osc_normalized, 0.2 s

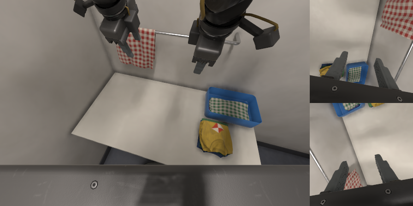R 414 -135 552, 40 -16 -90, -84 33 -43, 56. L 495 72 551, 39 -16 -91, 84 -33 42, 55. Base. Head 0 56. Camera 123 0 759, 56 0 -83, 0 -100 0

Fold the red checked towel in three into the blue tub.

[0.000, 0.000, 0.000, 0.000, 0.000, 0.000, -0.01, 0.000, 0.000, 0.000, 0.000, 0.000, 0.000, -0.01, 0.000, 0.000, 0.103, 0.000, 0.000]
